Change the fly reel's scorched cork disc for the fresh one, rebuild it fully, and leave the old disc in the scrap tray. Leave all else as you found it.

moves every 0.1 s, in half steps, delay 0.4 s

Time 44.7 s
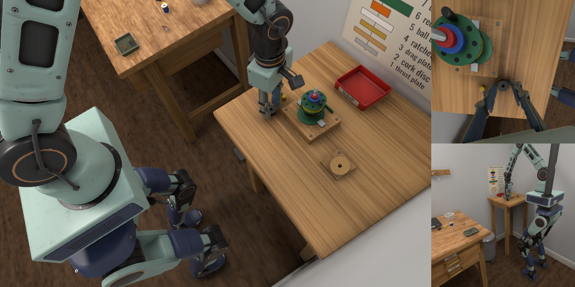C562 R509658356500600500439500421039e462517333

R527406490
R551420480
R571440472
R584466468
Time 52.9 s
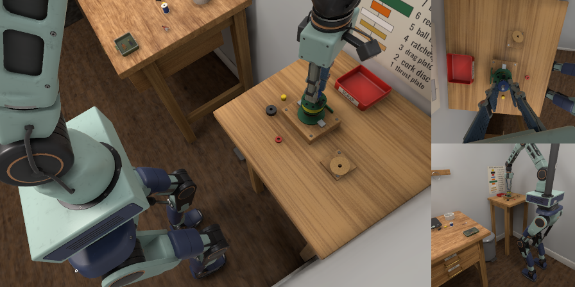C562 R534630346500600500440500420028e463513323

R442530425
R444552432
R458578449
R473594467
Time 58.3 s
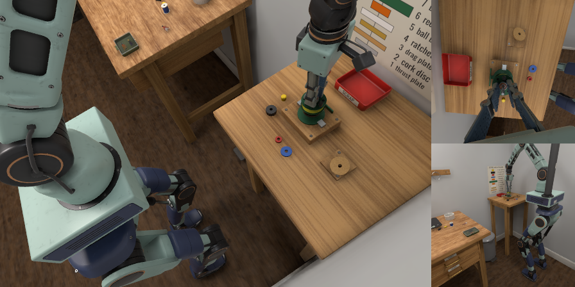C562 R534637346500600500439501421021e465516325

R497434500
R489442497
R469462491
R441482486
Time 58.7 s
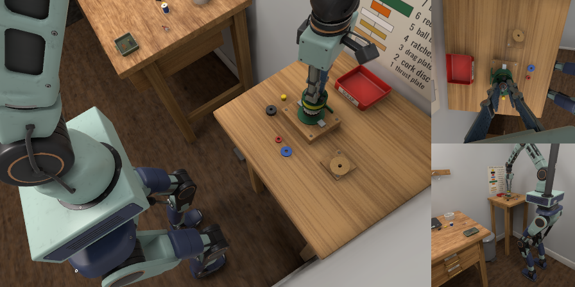C562 R534632346500600500439501421021e464514324

R411504478
R410520480497500503504
R432530486
R469518494500500503500
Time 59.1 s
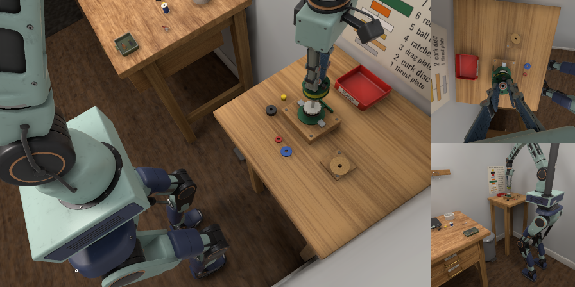C562 R531621346503600501439503421016e457508322

R496506499
hold
hold
hold
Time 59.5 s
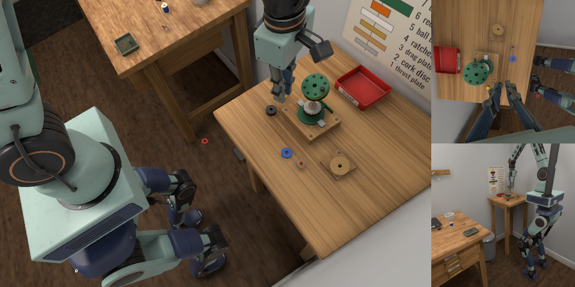C562 R514625342501600500439500421015e447502318

hold
hold
hold
hold
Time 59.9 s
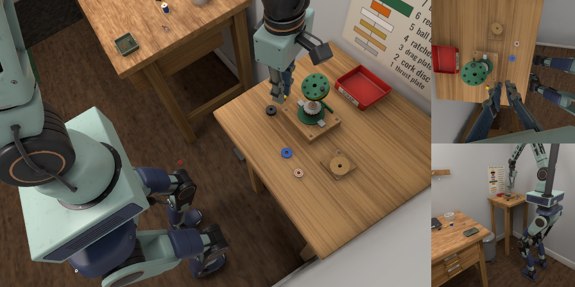C562 R514625342500600500439500421015e448502318

hold
hold
hold
hold
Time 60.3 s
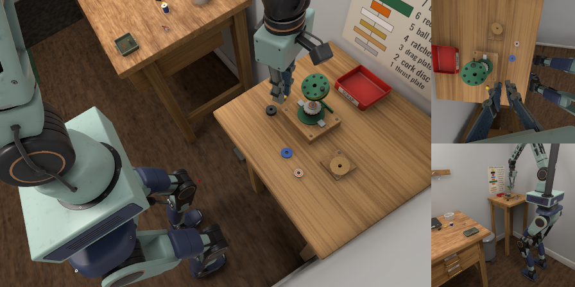C562 R514625342500600500439500421015e448502318

hold
hold
hold
R500490500
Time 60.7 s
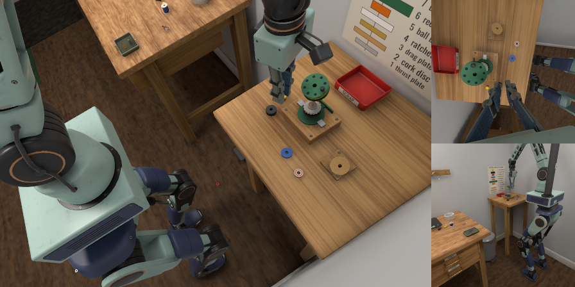C562 R514625342500600500439500421015e448502318

R500476500
R500458500
R503448500501500499540
R511454500504500493540
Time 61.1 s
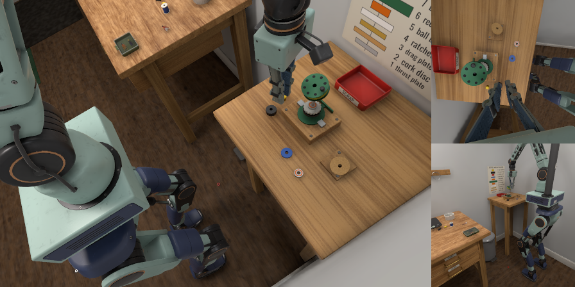C562 R514625342500600500439500421015e448502318

R523470500507500487540
R533490502511500480540
R540500503517500475530
R540506503518500473500
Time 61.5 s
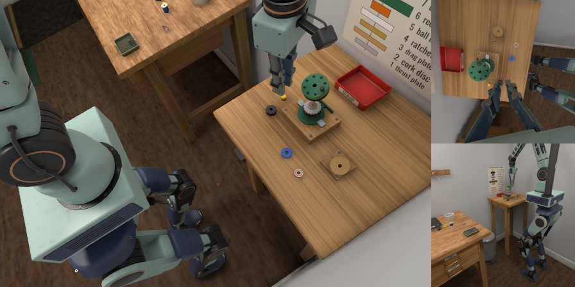C562 R515616342501600501439502421021e444500316

R540508503517500472500
R535516504513500479500
R527524504507500487500
R520528506
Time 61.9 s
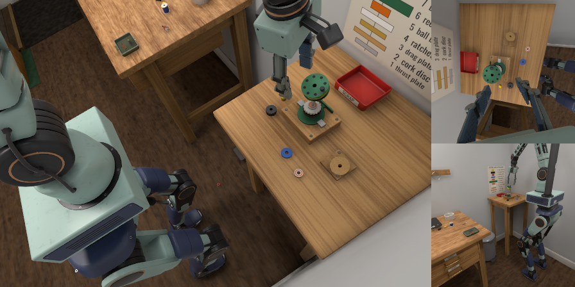C562 R522614342517598511441519422070e440498312

R511524506
R506516503
R501508501
hold
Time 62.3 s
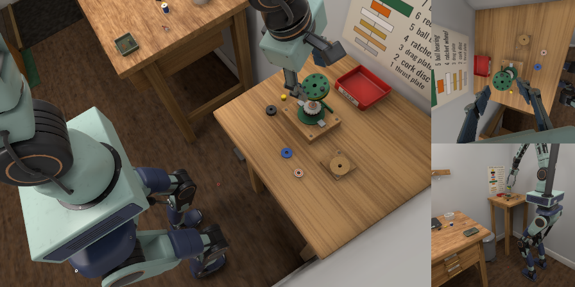C562 R529618343529594519444533424070e441498310

hold
hold
R503506503
R504514504
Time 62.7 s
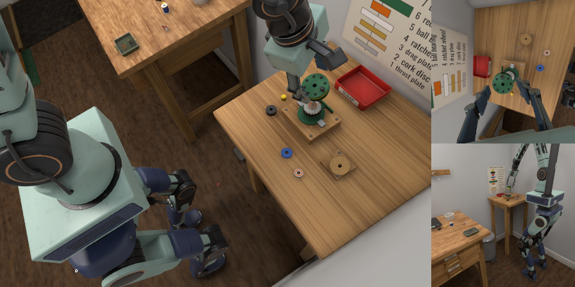C562 R530621344529594519444533424070e444499312

R508524506499500499500
R511530506
R508526506
R506518503
R501508501
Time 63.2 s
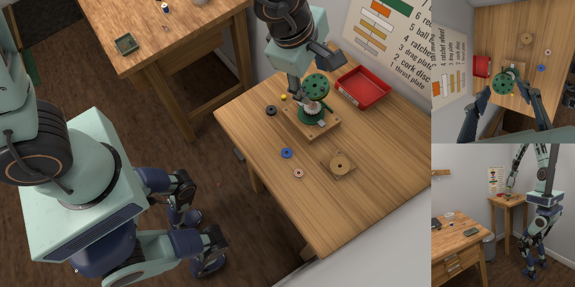C562 R531623345530594518444533424070e445500312

hold
R500500500
R500500500500500500481
hold
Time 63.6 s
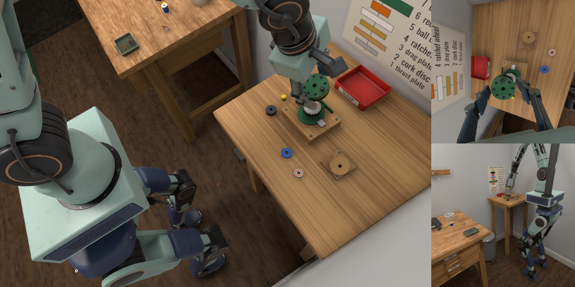C562 R532628345530594518444533424070e449502314

hold
hold
R500500500
hold
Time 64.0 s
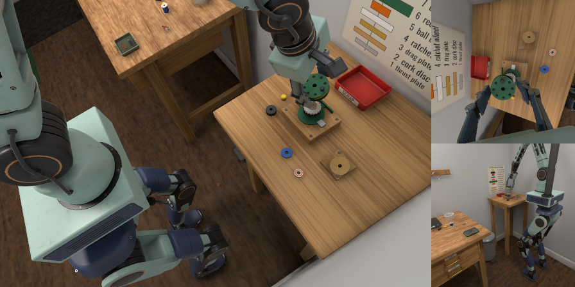C562 R532628346530594518444533424064e450502314

R500500500500500500492
hold
hold
hold
hold
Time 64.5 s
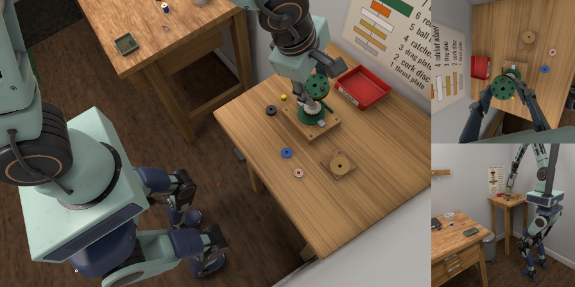C562 R532628346530594518444533424056e450502314

R500486500
R500474503
R500466517499500501500
R500470537497502506500
R500482568494502508500
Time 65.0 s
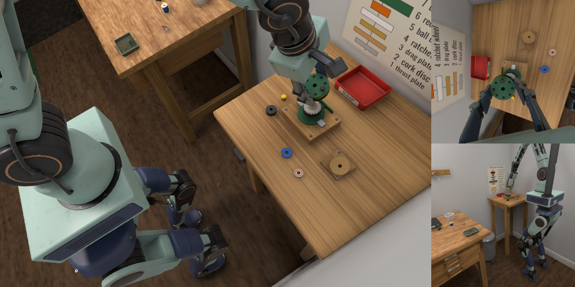C562 R532628346530594518444532424056e450502314

R500502591493500513500
R500526599490500516500
R500548596490500516500
R500572576491500517500
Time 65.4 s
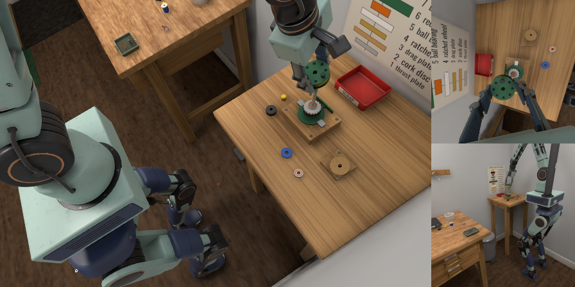C562 R532621351527595517443530424056e447501316

R498592552490500518500
R498608527491500517500
R499608510493500513500
R499594499494500511500
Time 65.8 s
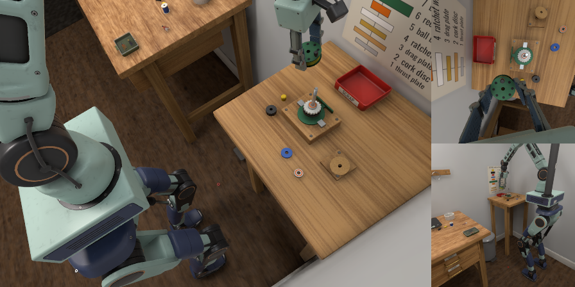C562 R532628372516598509440517422056e453509331

R500574497496500510500
R501550499
R500530500
R500512500
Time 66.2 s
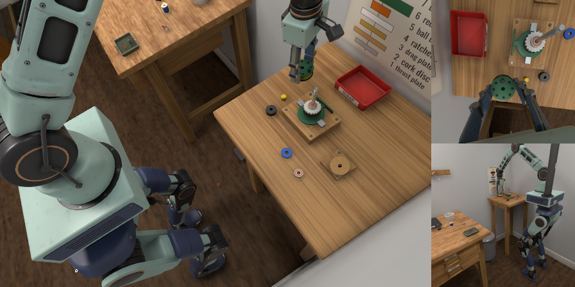C562 R531651377503600502439503421056e465526343

hold
hold
R500502500499498501510
hold
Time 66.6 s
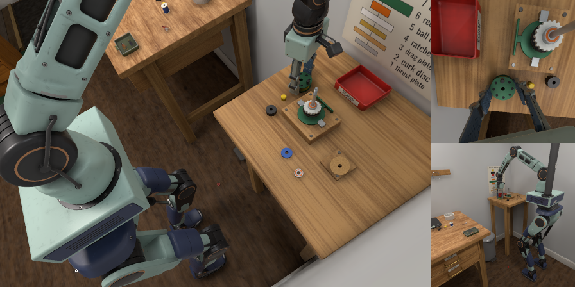C562 R531661377500600500439500421056e471535345

R500500500500500500500
hold
R500494500
R500484500
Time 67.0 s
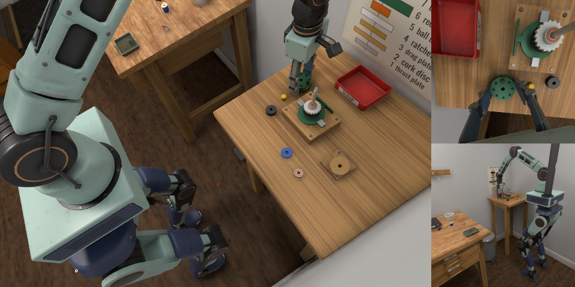C562 R531661377500600500439500421063e471535346

R500462500
R500440500
R497418500
R494406497
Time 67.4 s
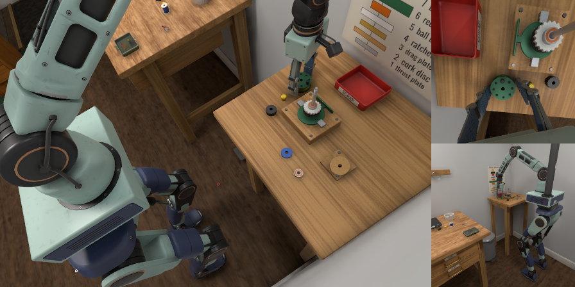C562 R531660377500600500439500421066e471535345

R486402489
R473406476
R455418463499500501464
R441438452
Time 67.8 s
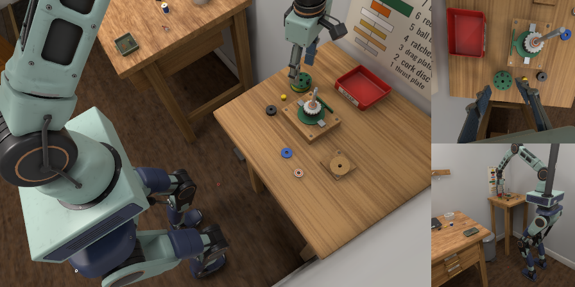C562 R531646377500600500439500421066e467528343

R429456443
R424470437
R424480437
R431484445
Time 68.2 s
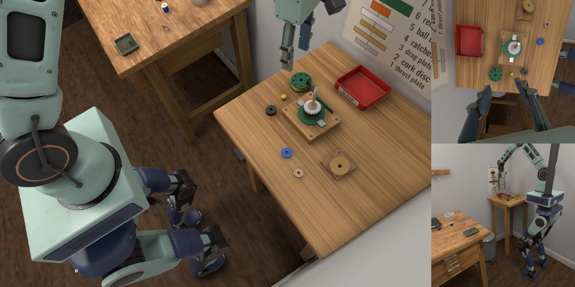C562 R524627371500600500439500421059e457515336

R445488456
R465492470
R483498486
R494500494
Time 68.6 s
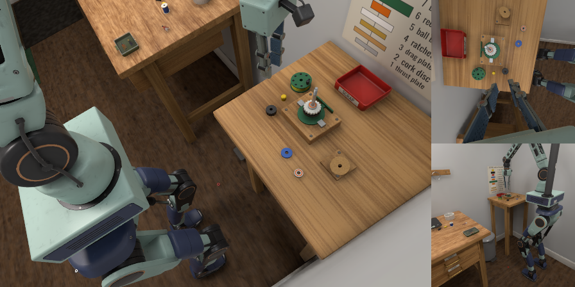C562 R508620357501600500439500421030e444503325

hold
hold
hold
B498501504
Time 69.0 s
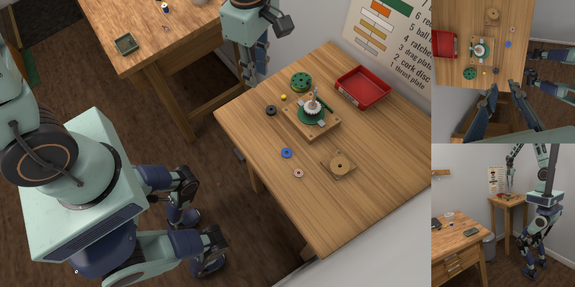C562 R501619352500600500439500421030e437498319

B492504515
B483507531
B475511546
R497498500501500499500 B468513558
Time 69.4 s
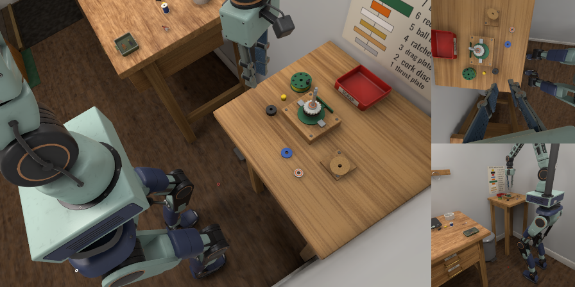C562 R501619352500600499439500421030e437498319

B464515565
B462515569
B462515568
B465514564
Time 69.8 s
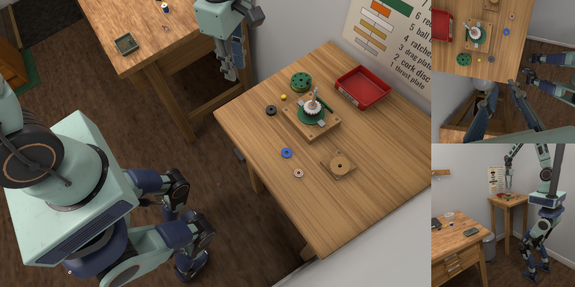C562 R486619360500600499448499415030e428498321

B470513555
B477510544
B485506529
B493502513
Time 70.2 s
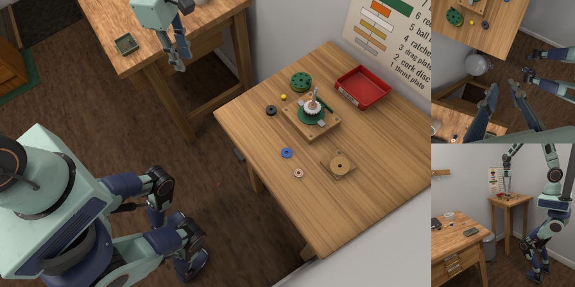C562 R453619372500600500466500406030e404498321

hold
hold
hold
hold
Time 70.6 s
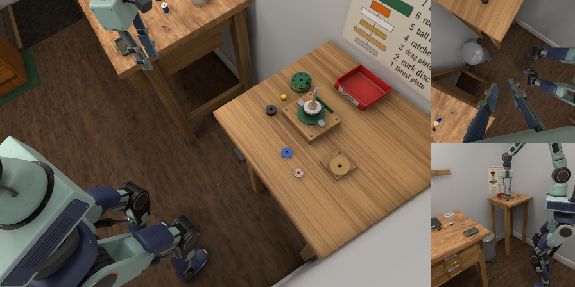C562 R433618376501600500478500403030e389498319

hold
R500512500
R500530500
R500558500
R499580499
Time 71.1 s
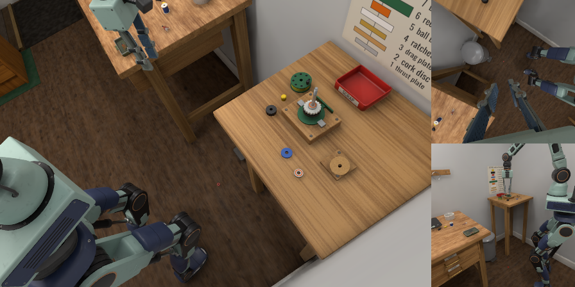C562 R434619376500600500477500403030e389498319

R499600499
R499608501
R499610499
R499610499
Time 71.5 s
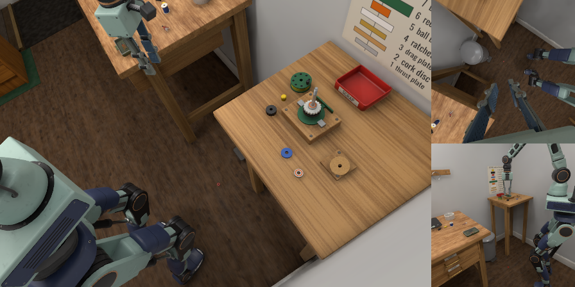C562 R434625376500600500477500403030e391500323

R497610500
R499610499
R500608500
R500610500
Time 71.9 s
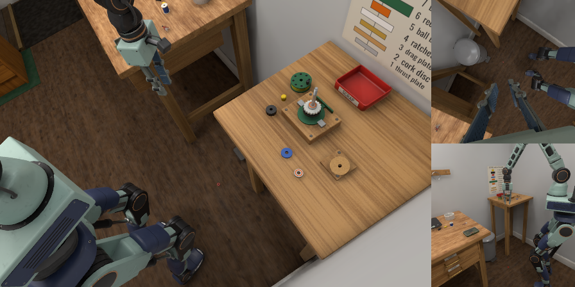C562 R434648375500600500477499403030e398509336

R497610500
R499610499
R499610499
R497612500
